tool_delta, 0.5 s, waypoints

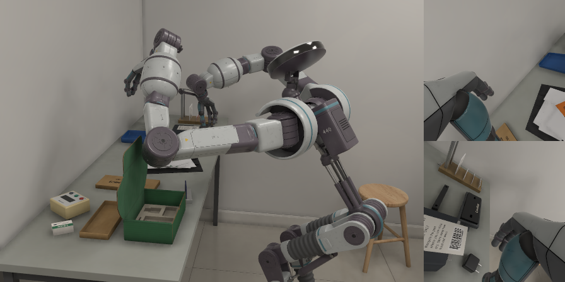R -5 637 2231, 11 99 -9, 48 3 87, 58, tips 22 18 153, 30 97 154, 6 97 154. L -264 385 1757, -1 100 0, 90 1 -43, 119, tips 22 14 152, 30 -130 154, 6 -130 154. Base. Camera 764, 1 32 95, 100 -3 0

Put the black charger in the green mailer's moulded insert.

R528513603500501501501t501499500i500500500m500500500 L500500500 B500500500
